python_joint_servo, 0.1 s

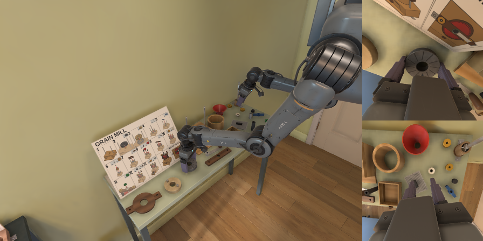R joints -10 0 4 112 -5 -83 4, 436 -271 143, 32 -2 -95, -6 -100 0, 40. L joints 18 -2 -2 59 4 -78 1, 523 220 14, 0 0 -100, 3 -100 0, 82. Torso joints 597. Base. Camera 52 892 908, 48 -65 -59, -84 -53 -9
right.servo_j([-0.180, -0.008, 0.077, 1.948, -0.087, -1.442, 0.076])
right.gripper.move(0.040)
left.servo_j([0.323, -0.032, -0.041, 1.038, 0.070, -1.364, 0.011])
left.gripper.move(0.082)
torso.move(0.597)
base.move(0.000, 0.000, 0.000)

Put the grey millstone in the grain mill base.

left.servo_j([0.313, -0.030, -0.045, 1.077, 0.072, -1.394, 0.011])
left.gripper.move(0.072)
